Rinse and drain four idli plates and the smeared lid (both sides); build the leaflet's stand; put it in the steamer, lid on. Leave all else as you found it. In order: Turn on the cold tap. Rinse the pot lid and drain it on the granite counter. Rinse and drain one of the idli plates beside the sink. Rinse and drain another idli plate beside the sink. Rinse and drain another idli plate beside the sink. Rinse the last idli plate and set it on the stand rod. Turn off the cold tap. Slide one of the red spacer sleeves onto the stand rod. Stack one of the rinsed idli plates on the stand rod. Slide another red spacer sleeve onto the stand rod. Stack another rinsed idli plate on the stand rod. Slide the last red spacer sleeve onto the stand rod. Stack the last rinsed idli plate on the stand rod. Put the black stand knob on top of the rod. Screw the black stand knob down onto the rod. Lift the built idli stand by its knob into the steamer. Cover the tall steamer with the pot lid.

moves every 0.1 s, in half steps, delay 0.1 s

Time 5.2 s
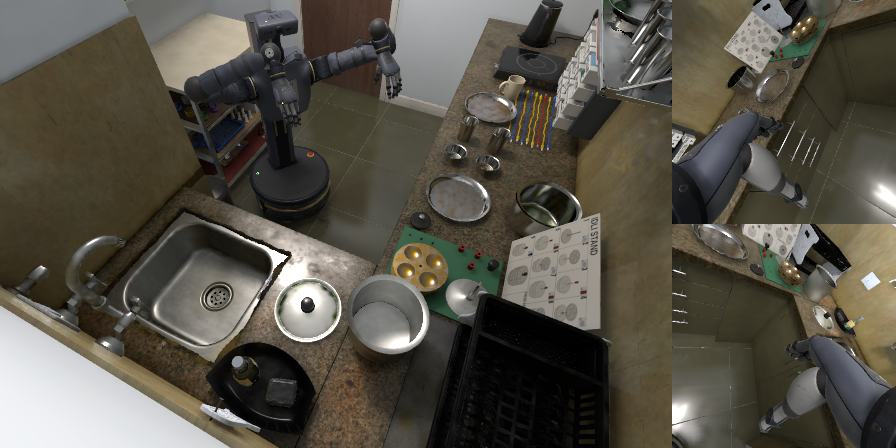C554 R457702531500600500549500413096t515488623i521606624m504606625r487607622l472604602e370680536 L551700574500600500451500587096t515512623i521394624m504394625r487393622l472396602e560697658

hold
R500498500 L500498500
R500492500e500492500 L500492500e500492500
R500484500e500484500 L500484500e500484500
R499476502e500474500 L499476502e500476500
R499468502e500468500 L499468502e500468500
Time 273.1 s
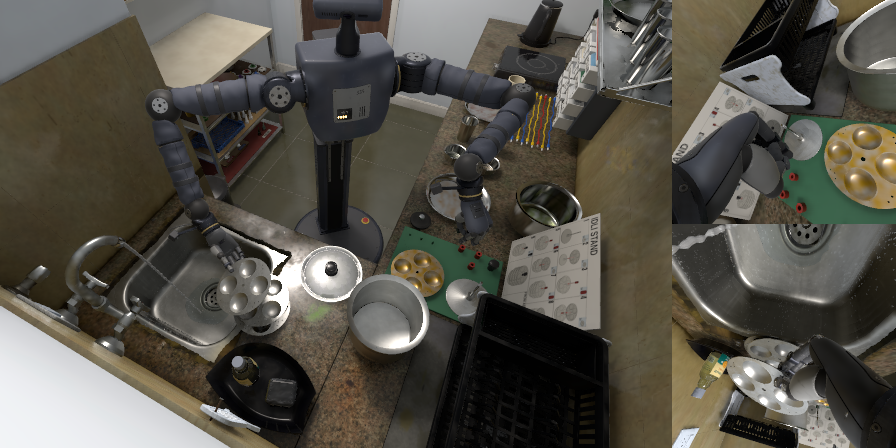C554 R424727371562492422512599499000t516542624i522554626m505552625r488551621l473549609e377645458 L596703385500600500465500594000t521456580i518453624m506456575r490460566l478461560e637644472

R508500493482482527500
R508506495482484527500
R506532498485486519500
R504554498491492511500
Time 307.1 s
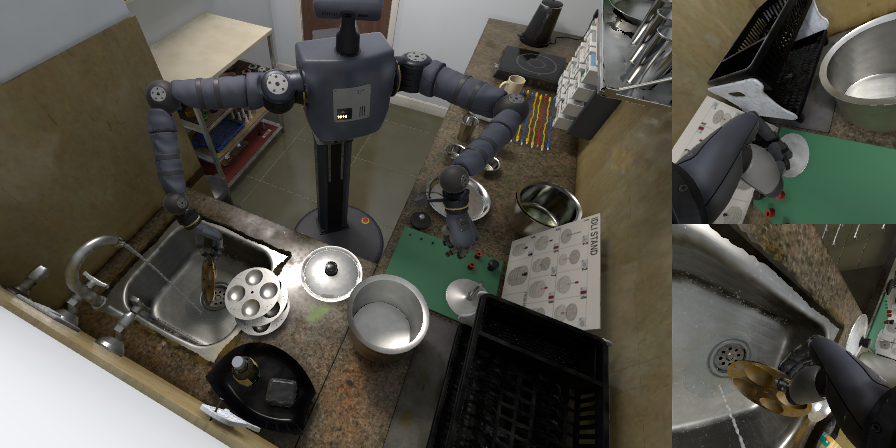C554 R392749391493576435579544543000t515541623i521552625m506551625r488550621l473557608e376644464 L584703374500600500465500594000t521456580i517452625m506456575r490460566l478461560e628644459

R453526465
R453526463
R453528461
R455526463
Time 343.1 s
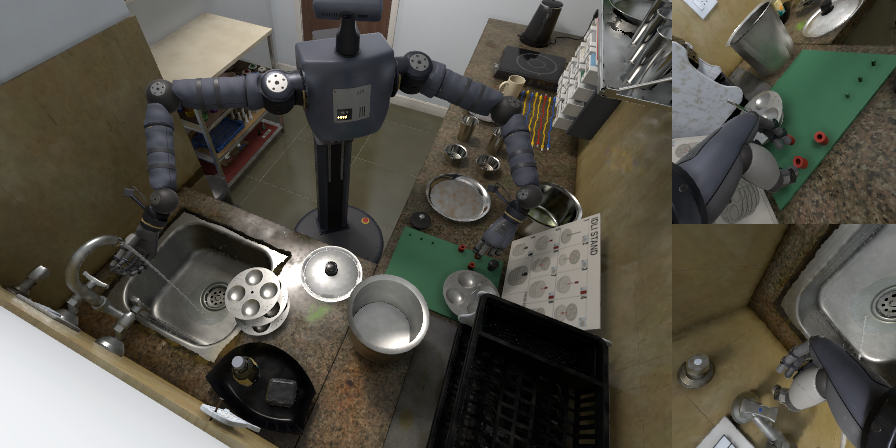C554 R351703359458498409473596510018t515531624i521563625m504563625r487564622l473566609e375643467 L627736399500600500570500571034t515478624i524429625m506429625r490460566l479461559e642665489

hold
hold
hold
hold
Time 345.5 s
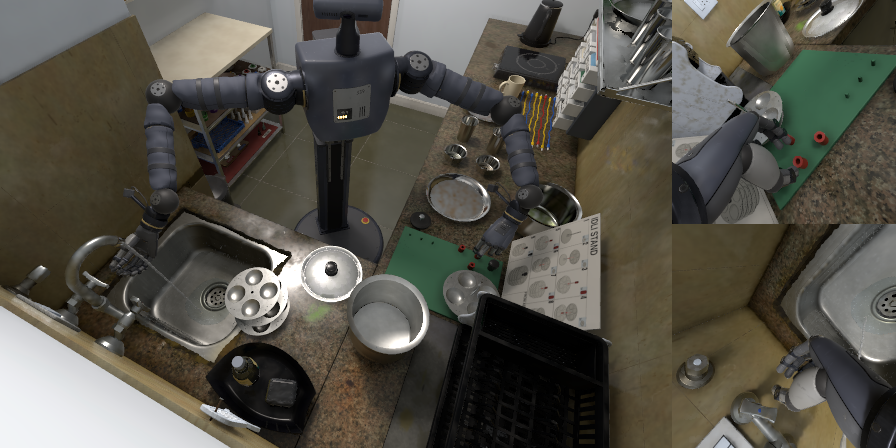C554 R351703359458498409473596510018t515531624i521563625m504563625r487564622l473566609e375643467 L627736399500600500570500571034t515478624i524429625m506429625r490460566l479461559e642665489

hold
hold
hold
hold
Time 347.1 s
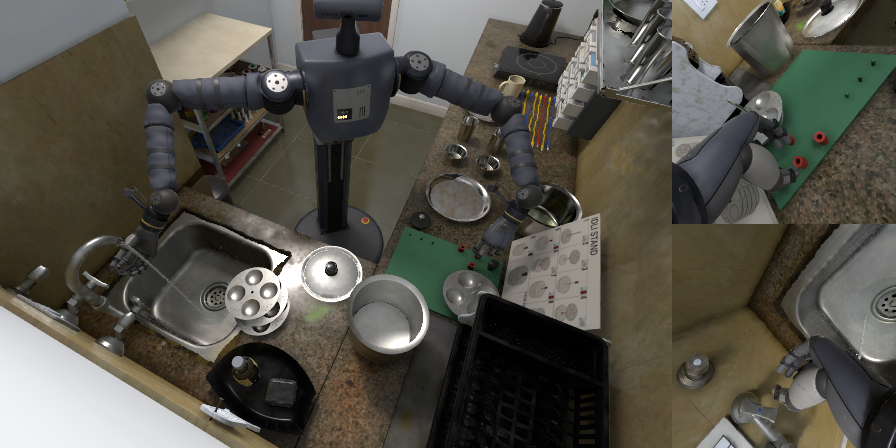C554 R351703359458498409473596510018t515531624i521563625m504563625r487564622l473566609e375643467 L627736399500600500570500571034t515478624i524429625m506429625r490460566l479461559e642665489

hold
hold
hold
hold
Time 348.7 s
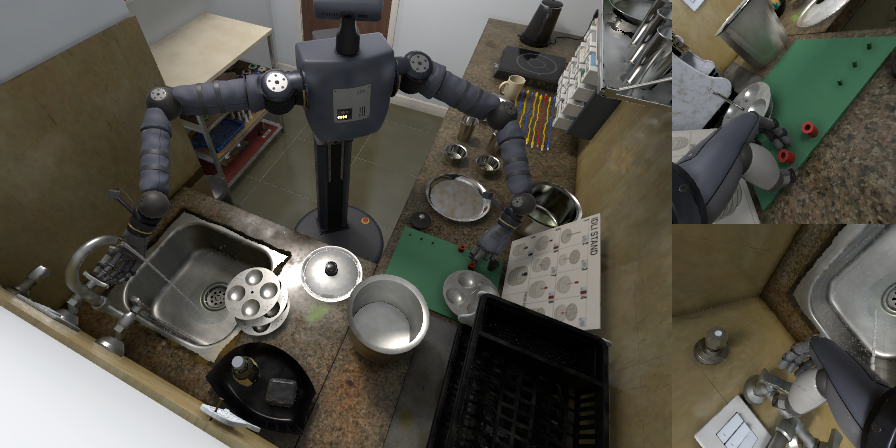C554 R350693347458500409469594515035t515522624i521571625m504572625r487572622l473574609e377646460 L627747401500600500570500571034t515478624i524429625m506429625r490460566l479461559e641670489

R490500479
hold
hold
hold
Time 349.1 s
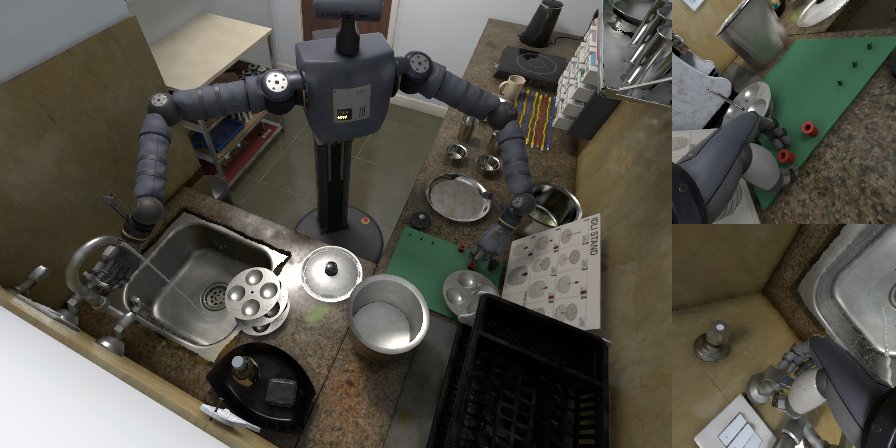C554 R349693344458500409469594515035t515522624i521571625m504572625r487572622l473574609e377647457 L627747401500600500570500571034t515478624i524429625m506429625r490460566l479461559e641670489

hold
hold
R500500502
R500498502
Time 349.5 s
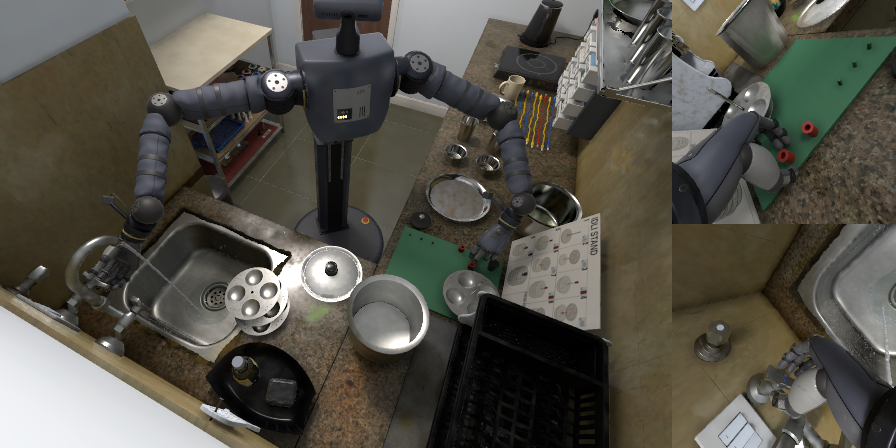C554 R349693344458500409469594515035t515522624i521571625m504572625r487572622l473574609e377647458 L627747401500600500570500571034t515478624i524429625m506429625r490460566l479461559e641670489

hold
hold
hold
hold
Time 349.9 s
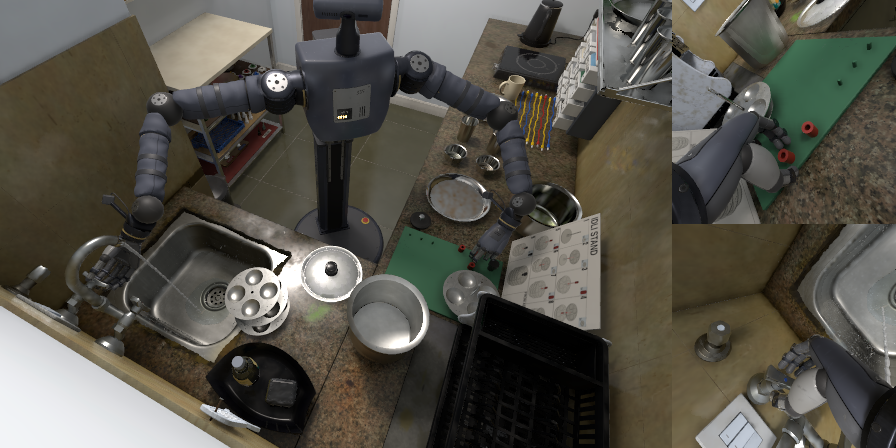C554 R348693344458500409469594515035t515522624i521571625m504572625r487572622l473574609e377647458 L627747401500600500570500571034t515478624i524429625m506429625r490460566l479461559e641670489

Rt500505500i500496500m500496500r500495500l500496500 Lt500494500i500505500m500506500
Lt500498500i500499500m500501500
Rt500505500i500496500m500496500r500495500l500496500 Lt500492499i500503500m500503500r500500499l500500499
Rt500504500i500495500m500496500r500495500l500495500 Lt500496500i500504500m500504500r500500501l499500500
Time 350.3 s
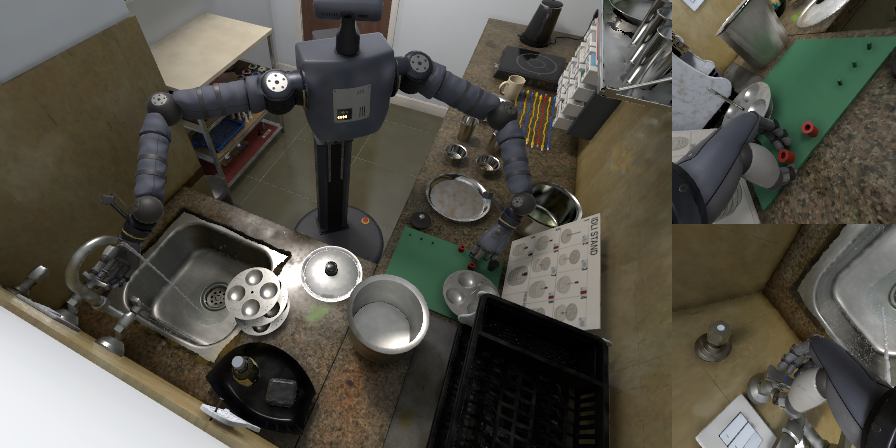C554 R348693344458500409469594515027t515526624i521568625m504569625r487568622l473570609e377647458 L627747401500600500570500571028t515474624i524431625m506431625r490460566l479461559e641670489

Rt500504500m500496500r500495500l500495500 Li500504500
Rt500504500i500495500m500496500r500495500l500495500 Lt500498500i500504500m500504500r500500501l500500501
Rt500504500i500495500m500496500r500499500l500494500 Lt500501500i500499500m500500501
Rt500499500i500495500m500496500l500494500 Lt500492498i499504499m500503499r500500498l501500499
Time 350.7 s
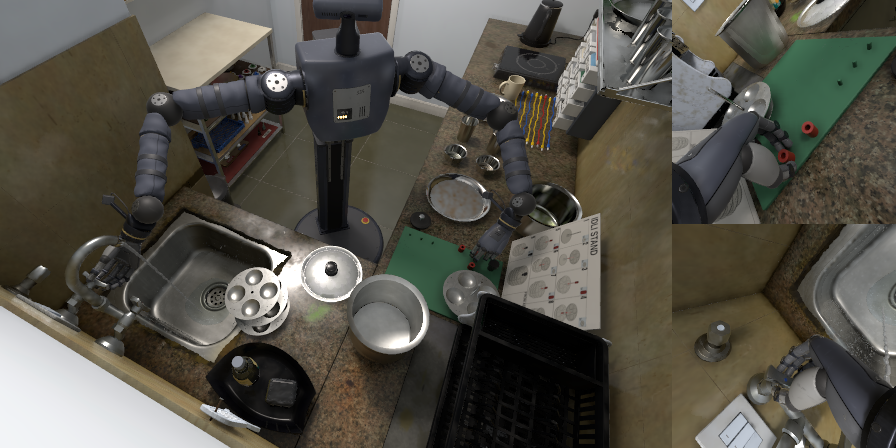C554 R348693344458500409469594515019t515529625i521562625m504564625r487564622l472564610e377647458 L627747401500600500570500571019t515470624i524435625m506436625r490460567l478461560e641670489

Ri500495500m500495500l500494500 Lt500500501i500501500m500501500r500500499l501500500
Rt501507498i500497499m500499499r500498499l500498500 Lt500494499i500503500m500504499r500500499l500500499
Rt502517496i500494498m500498499r500497499 Lt501488496i500505498m500507497r500500497l500500498
Rt502524492i499491496m500497498 Lt502482493i499508497m500509496l501500497
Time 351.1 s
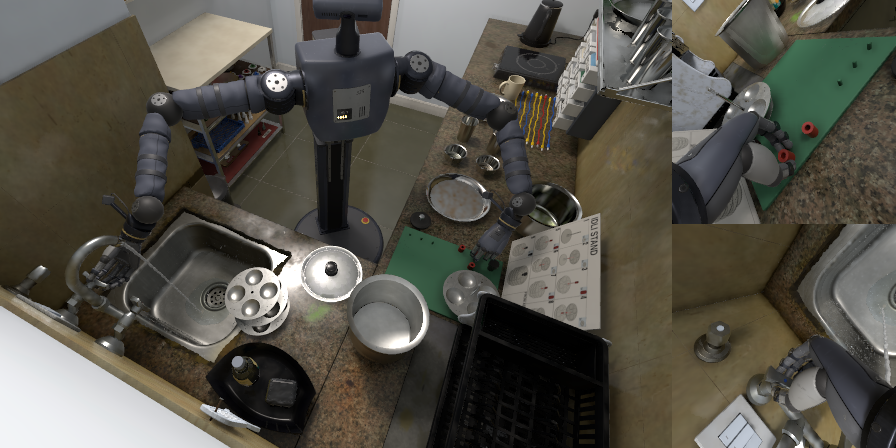C554 R348693344458500409469594515017t515530624i521560626m504563625r487564622l472559610e377646458 L627747401500600500570500571014t516467624i523439624m506437625r490460565l479461558e641670489

Ri499490496m500495498 Lt501484494m499509496r500500497l501499497
Ri499488496m501493498r501496499l500499500 Lt499487496i499505499m499511496r500500497l501499497
Rt502520493 Lt498493498i499503500m500509497r500500497
Lr500500497l500500498
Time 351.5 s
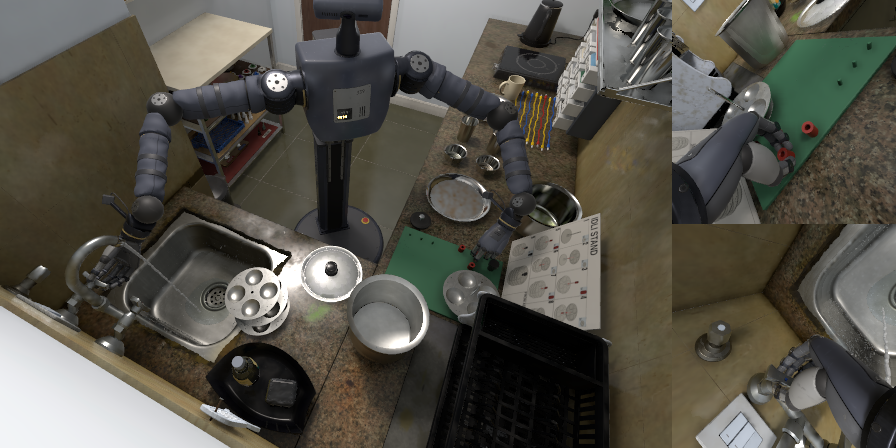C554 R349693344458500409469594515015t515532624i521561626m504563625r488564622l472559610e377646458 L627747401500600500570500571010t517465623i523441624m506438625r490460561l479460555e641670489

R500500500502500506500 Li500501500m500508497r500499497l500500498
R500500500507500520500 Lt497493498m500507497l500500498
R500498500514500529500 L500492500t497495498i501500500m500506498r500499498l500499498
R500498500516500533500 L500476500i500499500m500505498
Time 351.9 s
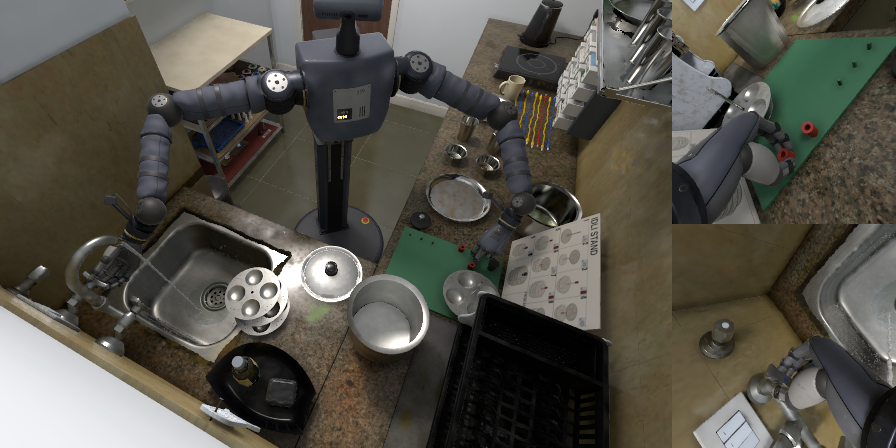C554 R349693344459500409458589519015t517532624i521561626m504562625r488562621l472559610e378647456 L627746401500600500570500571011t516466623i523441624m506438625r490459558l479460552e641670489

R500498500517500535500 L498460498t497496499r500499499
R500498500515500537500t499520493i499487495 L493452492500502500500l500499499
R500498500515500537500 L487444481500506500500t498498499i500499500m500504498r499499499e501476488
R502498500517500535500 L476432466498512502500t499497499r499499499l500499500e496476472
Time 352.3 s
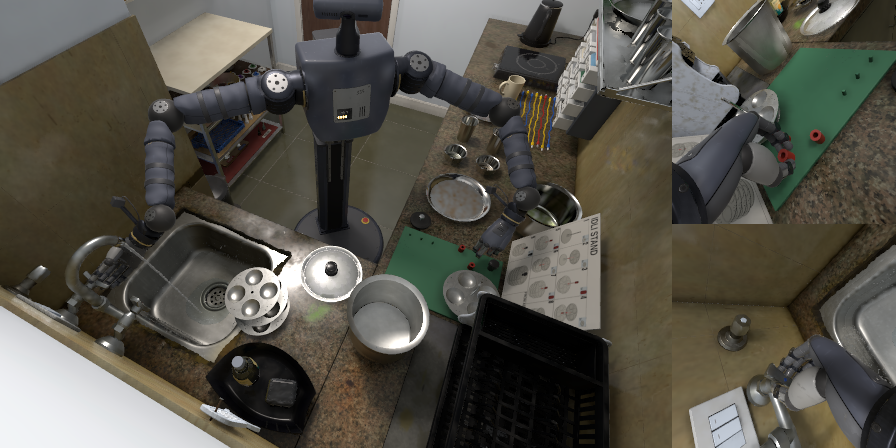C554 R349693344459500409436572529015t517532624i520561626m504562625r488562621l472559610e379649452 L626736399500600500572500570013t515467624i523440624m506438625r490458557l478459551e642666489

R502498500517500535500 L466424450498514502500t499496499m500504499r499499500e491476455
R502498500515500535500 L464424442500514502500t500493499i500501500m500505499
R502498500515500535500t498520493i500486495m500494497 L467430436500510502500t500492498i500502500r500499500
R502498500517500535500 L471438426m500506498
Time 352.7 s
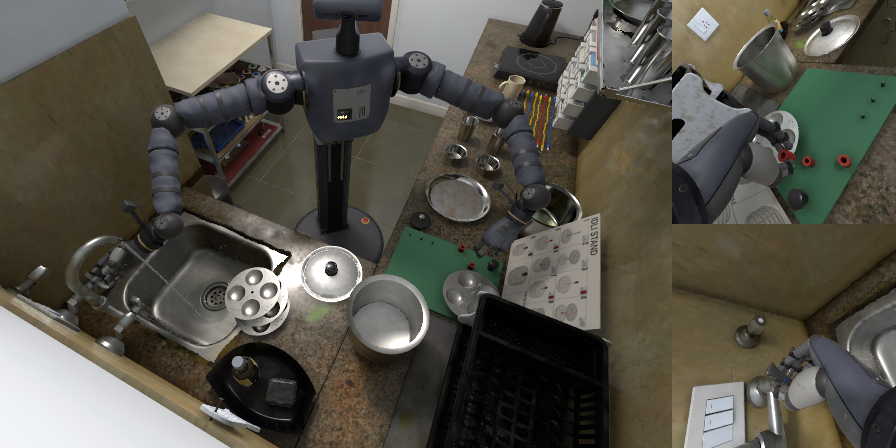C554 R349692344459500409421549536015t517532624i520562626m504562625r488561621l472559610e381652449 L618721387498600499578502563013t515467624i523440624m507437626r490458557l478458551e638661477

R502498500517500535500e508508477 L472448418502500502500t499494498r500499499
R502498498515500535500 L474456414502494500500t499496499
R502498498515500535500 L474468412502490498500t499498499i500499500m499505498r500500501
R502498500517500535500t497520493 L476482417500488496500r500501502l501501501
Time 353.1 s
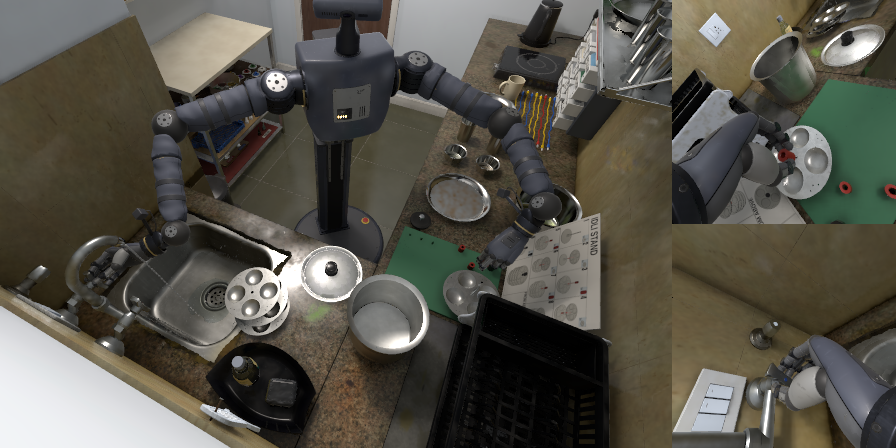C554 R349692344459500409411523540015t517532624i520562626m504562625r488562621l472559610e382654446 L612711369498600501576501565013t515467624i523441624m507437626r490457556l478458551e628658460

R502498500517500537500 L479498435498490496500l501501502
R502498500515500537500 L490516467t500495499i500501500
R504498500515500535500 L499524490t500491498i500503500m500506498l501500500
R504498500517500535500 L502516500t500489497i499504499m500507497r500500499l500500499
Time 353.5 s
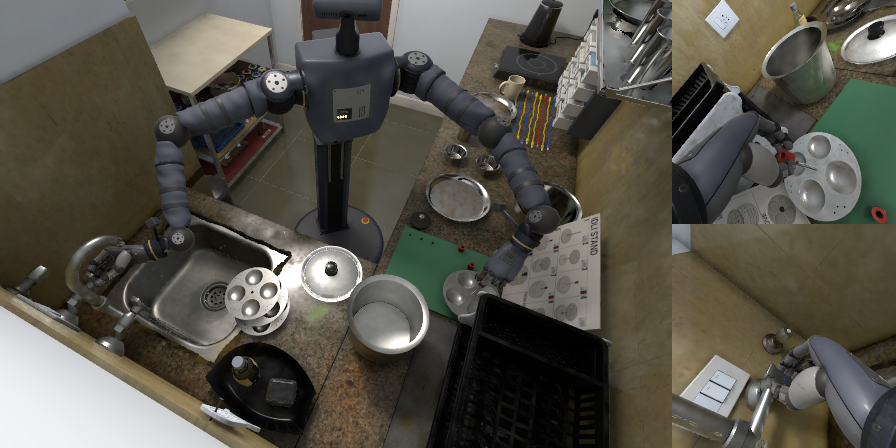C554 R349692344459500409409494541015t516532624i520562626m504562625r488562621l472559610e384656443 L610713360500600500573500569013t515467624i523441624m506438625r490458558l479459553e620659451

R504498498514500529500 L502506502t500491497i499502499r500499498l500499498
R502498498507500518500 Lt499495499i499500500m500506498
R502498500t494519493 Lt499497499i500499500m500505498
Ll500500501
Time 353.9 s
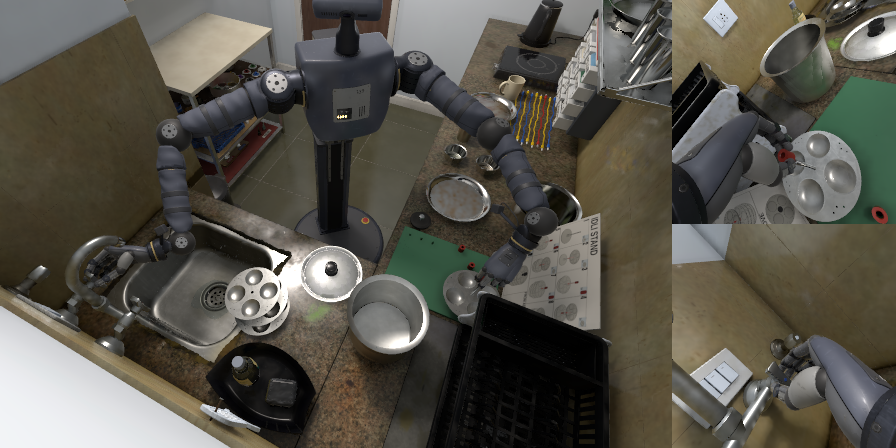C554 R350692344459500409411479540015t518533624i520563626m504561625r488560621l472559610e385657442 L610714360500600500573500569012t515467624i523441624m506438626r490457557l478458551e620659452

Lt499497499i501499500r500501501
Lt499498500m500504499r500501502l501501502
Rt492519493i501484495 Lr500501502l501501502
Lm500503499r500501502
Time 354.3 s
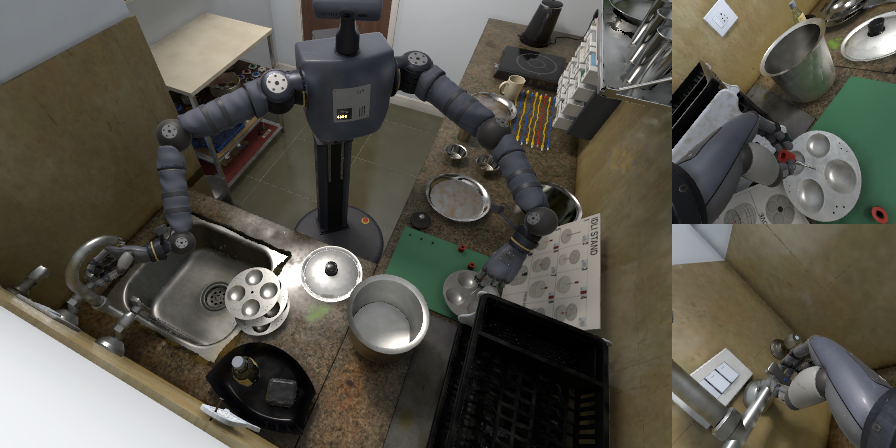C554 R350692344459500409411479540015t518533624i520563626m504561625r488560621l472559610e385657442 L610714360500600500573500569014t515468624i524440624m506438626r490458558l479459553e620659452

Lt499496499
R502498498
hold
Lt500497499i500499501r500500501l500501501
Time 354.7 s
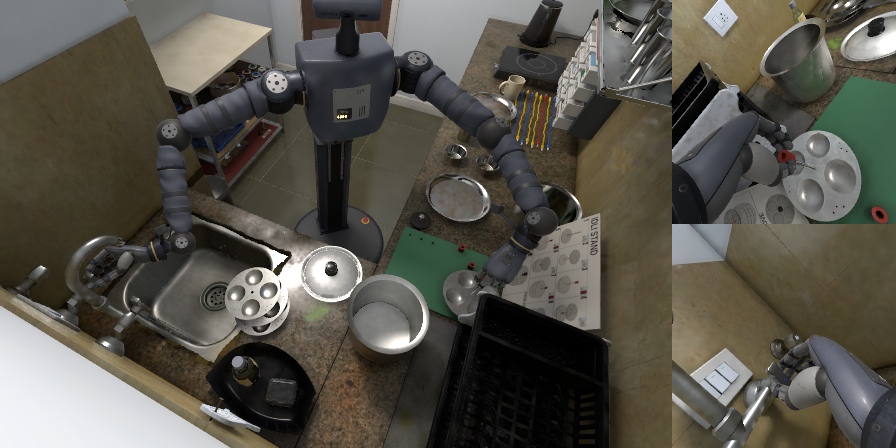C554 R350692344459500409411480540015t518533624i522563626m504562625r488560621l472559610e385657442 L610714360500600500573500569014t515468624i524440624m506438626r490459560l479459554e620659452

Rt491518493 L502500500
Lt500498500r500500502l500501502
hold
Lt499499500m500502499
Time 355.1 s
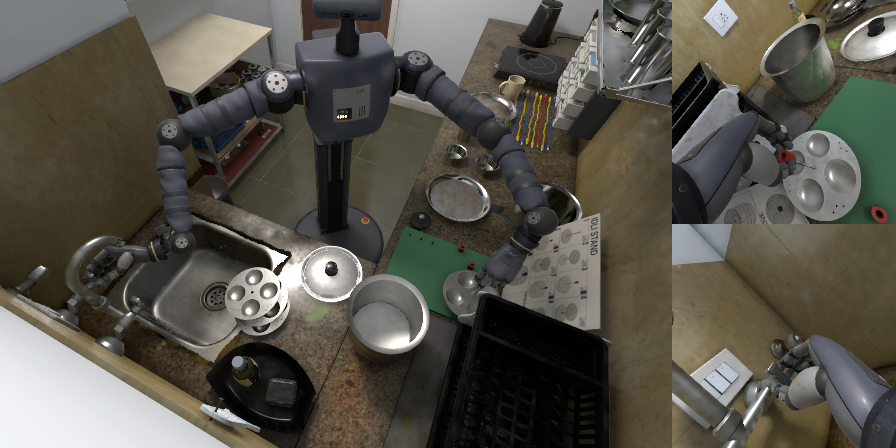C554 R350692344459500409411480540015t517533624i522563626m504562625r488560621l472559610e385657442 L610714360500600500573500569015t515469625i524439625m506438626r490459561l478460556e620659452

Lr500500501l501500501
Li500499500r500501502
Ll501500501
Ll500500501
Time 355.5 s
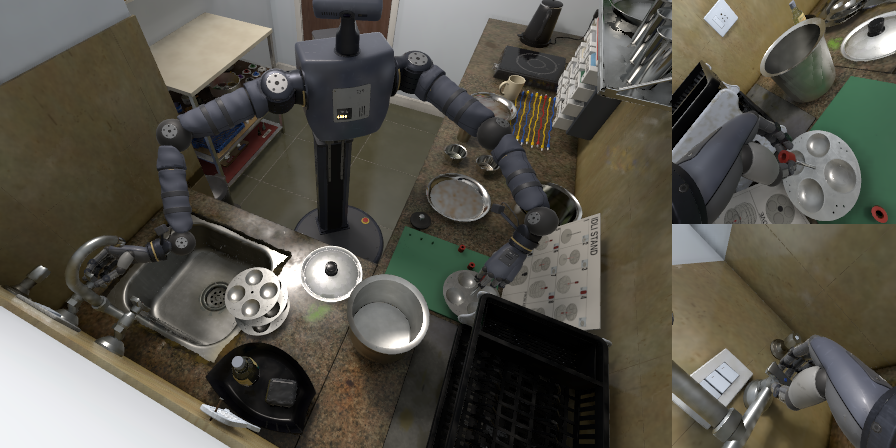C554 R350692344459500409411480540015t517533624i522563626m504562625r488560621l472559610e385657442 L610714360500600500573500569016t515469625i524439625m506438625r490460563l479461557e620659452

Lm500501500r500500501l500500501
hold
Lt500499500
Ll500500501
